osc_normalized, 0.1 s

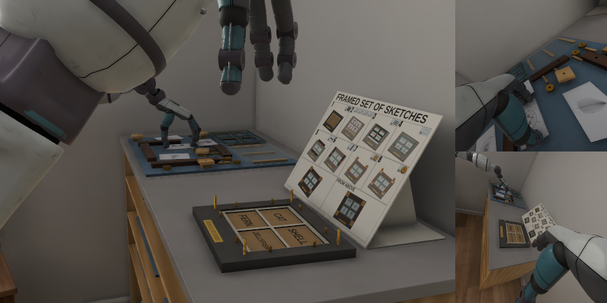R 438 -570 380, 0 0 -100, 71 71 0, 119, tips 21 -14 152, 30 130 154, 6 130 155. L 706 593 30, 1 1 -100, -99 11 -1, 75, tips 21 -11 153, 30 -104 155, 6 -108 155. Base. Camera 191 -1079 427, 38 89 -24, 92 -39 0

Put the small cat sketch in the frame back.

[0.000, 0.000, 0.000, 0.000, 0.000, 0.000, -1.00, 0.000, 0.000, 0.000, 0.000, 0.000, 0.000, 0.000, 0.000, 0.000, 0.000, 0.000, 0.000, 0.000, 0.000, 0.000, -0.01, 0.000, 0.000, 0.000, 0.000, 0.000, 0.000, 0.000, 0.000, 0.000, 0.000, 0.000, 0.000]
